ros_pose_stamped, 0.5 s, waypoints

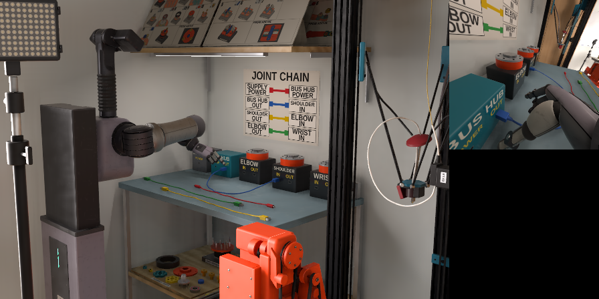R 599 32 936, 64 -5 -76, -5 -100 2, 60, tips 12 -11 103, 13 88 104, 6 36 62, -8 33 55. Base. Camera -1001 -1725 1401, 67 72 -17, 73 -68 0
pose: {position: {x: 0.5987, y: 0.0316, z: 0.9361}, orientation: {x: 0.939, y: -0.018, z: 0.343, w: 0.019}}
gripper: {position: 0.0600}
thumb: {thumb_x: 0.0124, thumb_y: -0.0106, thumb_z: 0.1032}
index: {index_x: 0.0129, index_y: 0.0880, index_z: 0.1042}
middle: {middle_x: 0.0056, middle_y: 0.0360, middle_z: 0.0624}
ring: {ring_x: -0.0082, ring_y: 0.0335, ring_z: 0.0552}
base: {forward: 0.0000, left: 0.0000, turn_left: 0.000}

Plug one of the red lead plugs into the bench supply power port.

pose: {position: {x: 0.5682, y: 0.0110, z: 0.9388}, orientation: {x: 0.957, y: -0.160, z: 0.239, w: -0.045}}
gripper: {position: 0.0313}
thumb: {thumb_x: 0.0127, thumb_y: 0.0099, thumb_z: 0.0909}
index: {index_x: 0.0133, index_y: 0.0669, index_z: 0.0913}
middle: {middle_x: 0.0056, middle_y: 0.0360, middle_z: 0.0625}
ring: {ring_x: -0.0082, ring_y: 0.0335, ring_z: 0.0553}
base: {forward: -0.0001, left: -0.0001, turn_left: -0.001}
